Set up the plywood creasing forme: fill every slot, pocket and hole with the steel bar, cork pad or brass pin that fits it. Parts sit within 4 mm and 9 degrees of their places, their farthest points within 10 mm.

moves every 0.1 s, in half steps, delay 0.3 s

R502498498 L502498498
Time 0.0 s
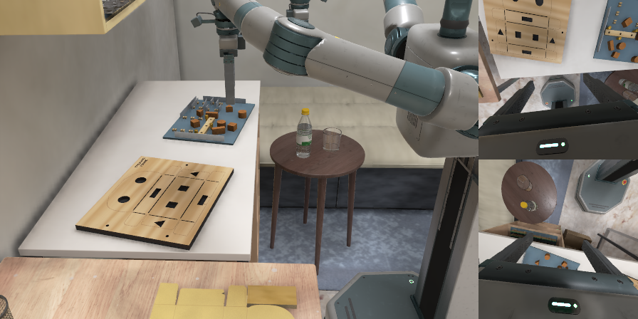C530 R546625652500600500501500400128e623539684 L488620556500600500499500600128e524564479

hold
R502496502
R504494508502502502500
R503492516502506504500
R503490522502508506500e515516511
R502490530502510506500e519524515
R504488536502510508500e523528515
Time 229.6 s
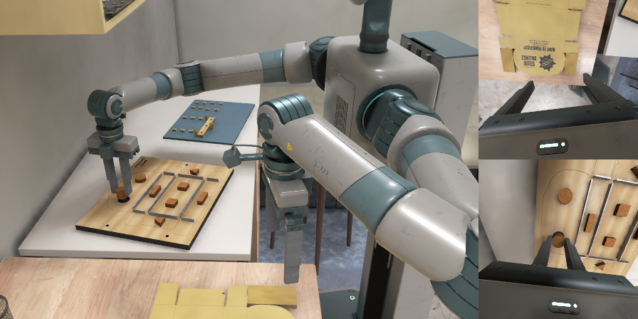C530 R409678519500600500596500472032e455619590 L513639409500600500484500599128e566590345

hold
hold
R502498506
hold
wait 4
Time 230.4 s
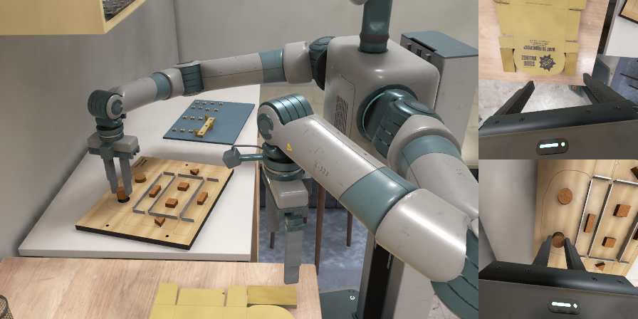C530 R409678519500600500596500472032e455619590 L513639409500600500484500599128e566590345

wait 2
R502502502
R502506502
R502508502500502500500
R502510502
R502512502
R502514502e502502500
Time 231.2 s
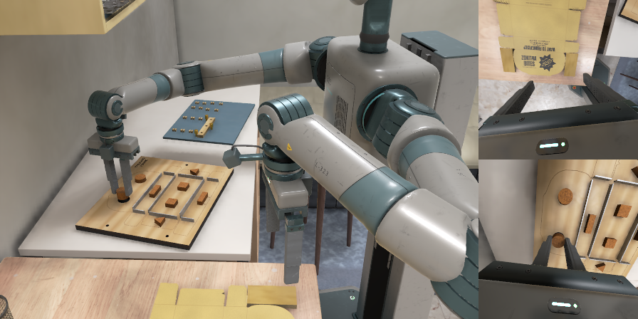C530 R409679519500600500596500472032e455619590 L513639409500600500484500599128e566590345

R502518502
R502520502
R502526502
R502526502
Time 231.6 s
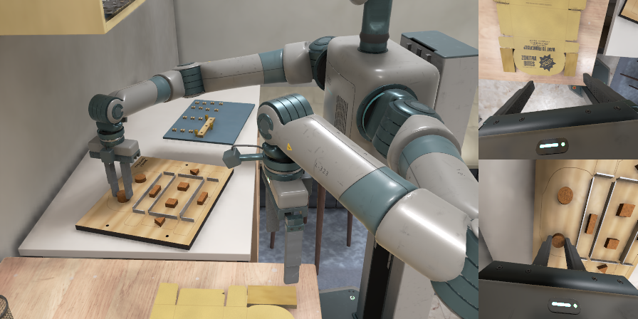C530 R409681519500600500596500472032e456620590 L513639409500600500484500599128e566590345

R502520502
hold
hold
R502510502
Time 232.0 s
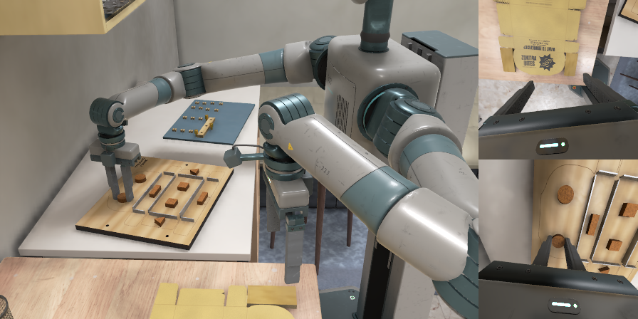C530 R409683519500600500596500472032e456621590 L513639409500600500484500599128e566590345

R502502504500500500510
R502498504500500500505
hold
hold
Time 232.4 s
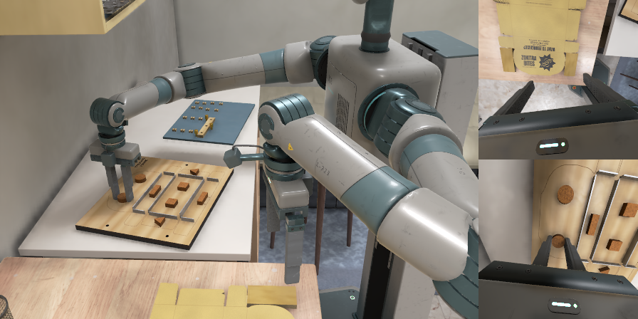C530 R409683519500600500596500472034e456621590 L513639409500600500484500599128e566590345

R504492500
R502482500
R502470502
R503454510
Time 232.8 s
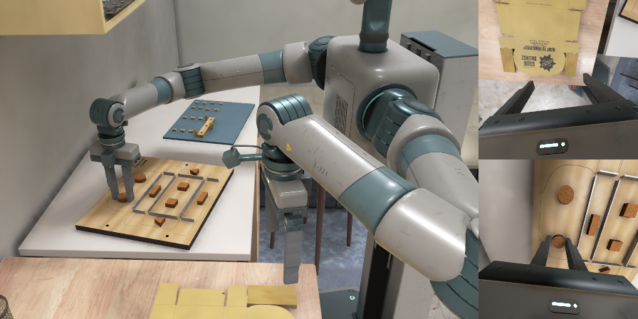C530 R409683519500600500596500472037e456621590 L513639409500600500484500599128e566590345

R511444525498500500490
R525446553
R538458580
R544474605
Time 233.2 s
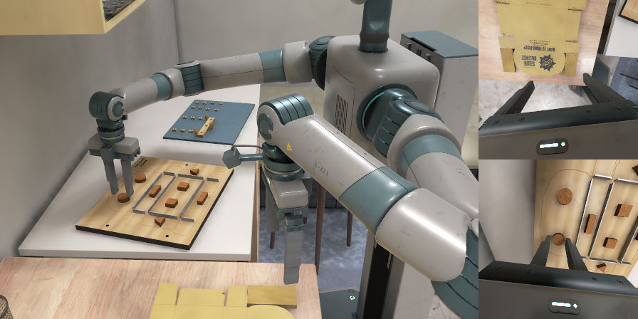C530 R409676521500600500596500471027e456618592 L513639409500600500484500599128e566590345

R550486613e538494606
R552494617500498498500e546492611
R554498617e550496605
R553500619e558498605
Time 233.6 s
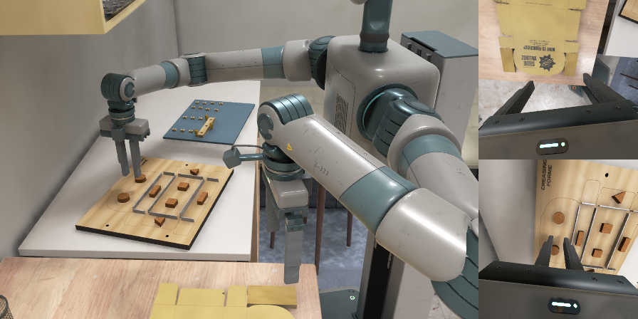C530 R416671537499600499596501471027e461616609 L513639409500600500484500599128e566590345

R553500619
R551498619
R554498617
R554498617
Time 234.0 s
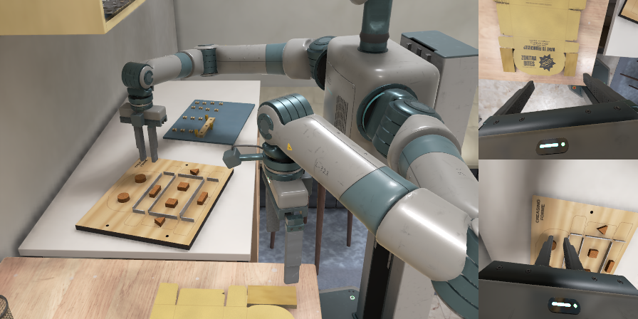C530 R426671558499600499596500472027e471615629 L513639409500600500484500599128e566590345

R554500617
R552500617
R552500617
R552500617
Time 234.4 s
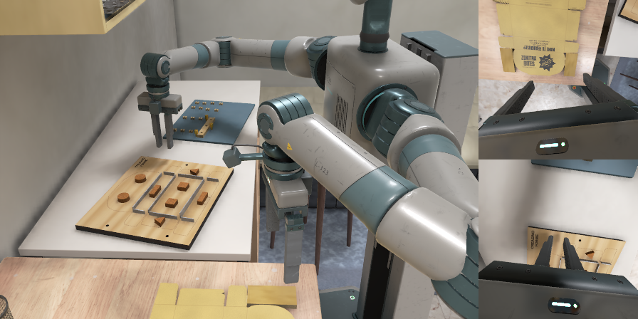C530 R435671579500600499596500472027e486614647 L513639409500600500484500599128e566590345

R552498615
R550500607502498500500
R547502599
R539508584
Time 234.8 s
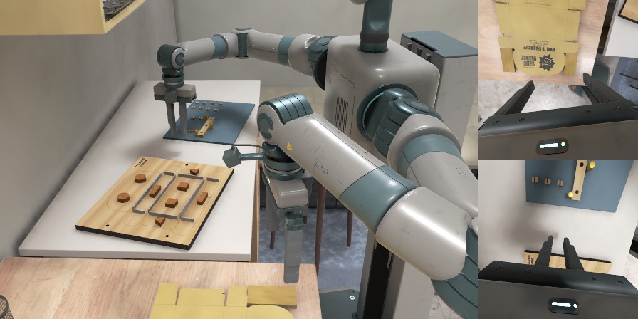C530 R444671600500600499596500472027e503610661 L513639409500600500484500599128e566590345

R532510572
R525514553
R518516539
R513516523500500500500
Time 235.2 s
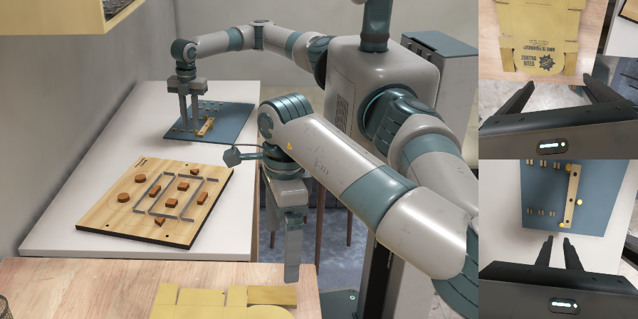C530 R451672616500600500596500473027e518606668 L513639409500600500484500599128e566590345

R507514512
hold
hold
hold
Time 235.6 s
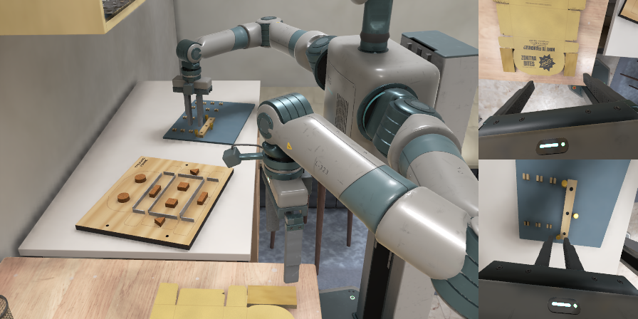C530 R453675621500600500596500473027e523605670 L513639409500600500484500599128e566590345

hold
hold
hold
R500498496
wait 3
R502508500500500500496
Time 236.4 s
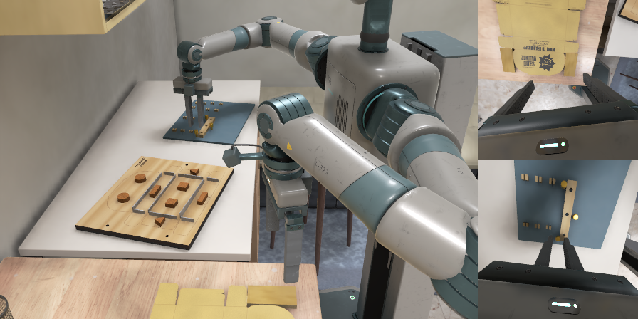C530 R453676621500600500596500473027e522605670 L513639409500600500484500599128e566590345

R502520500
R502528500
R502526500
R502522500
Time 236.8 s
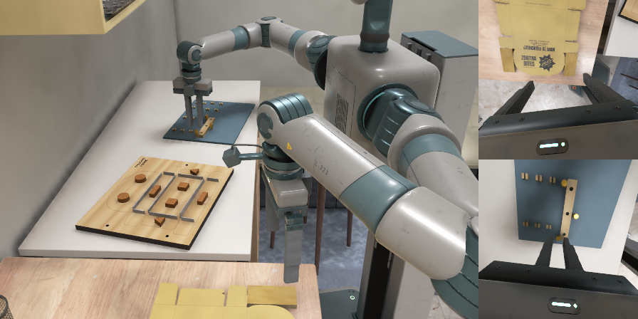C530 R453677621500600500596500473023e522606670 L513639409500600500484500599128e566590345

R502516500
hold
hold
hold
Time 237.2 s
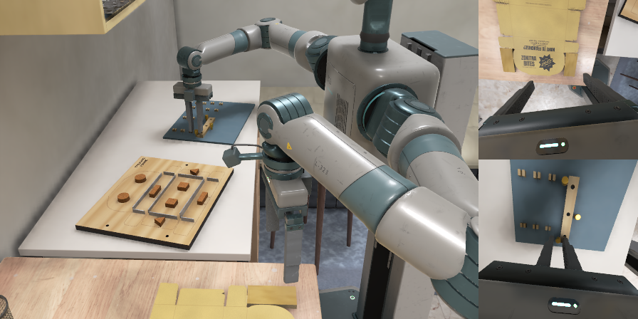C530 R453681621500600500596500473023e522607670 L513639409500600500484500599128e566590345

R502498500500500500477
hold
hold
hold
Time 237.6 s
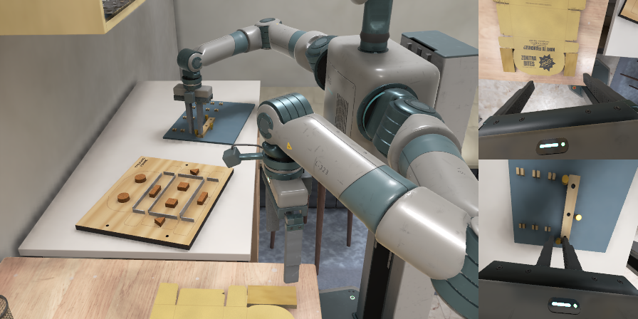C530 R453682621500600500596500473021e522607670 L513639409500600500484500599128e566590345

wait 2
R502486500
R502470500
R502450500
R502436494
R500436468
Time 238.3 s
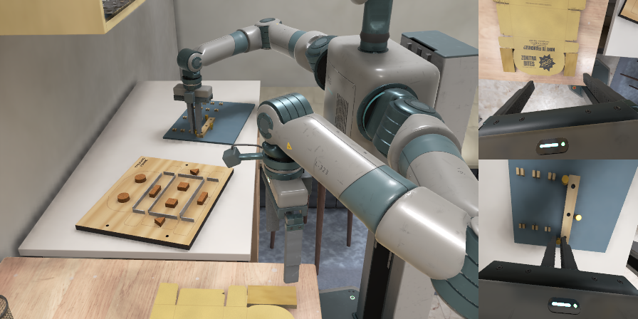C530 R453681621500600500596500473012e522606670 L513639409500600500484500599128e566590345

R500444434e455498483
R495462404
R494478388500502500500
R495490380
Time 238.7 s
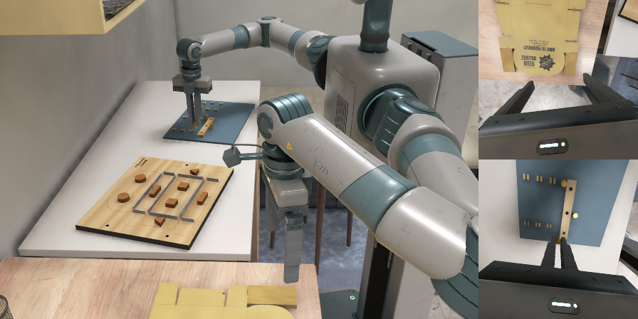C530 R453671618500600500596500473012e519605669 L513639409500600500484500599128e566590345

R495496378
R495498378
R495502380
R496506386
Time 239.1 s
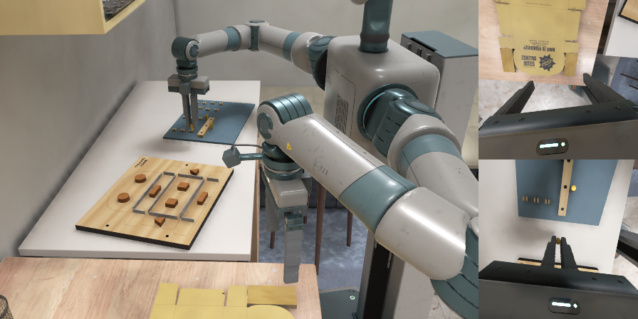C530 R452667598500600500596500472012e504608661 L513639409500600500484500599128e566590345

R496514396
R499524416
R500532436
R500536462
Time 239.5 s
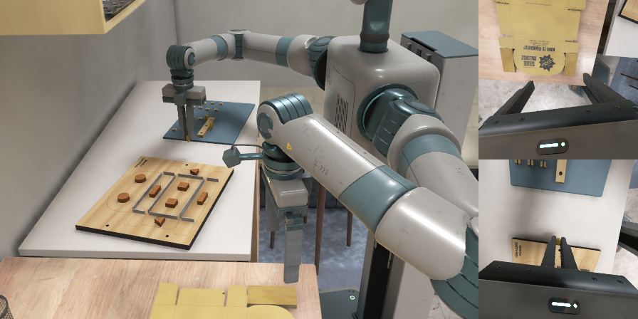C530 R450668577500600500596500472012e489613649 L513639409500600500484500599128e566590345

R501534482
R500528496
R502520500
hold
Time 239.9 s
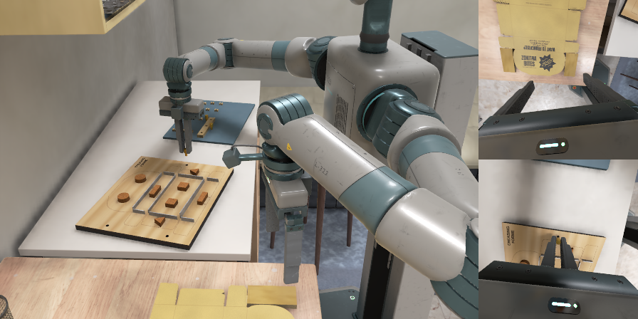C530 R450674566500600500596500472012e483617643 L513639409500600500484500599128e566590345

hold
R502500502
hold
hold
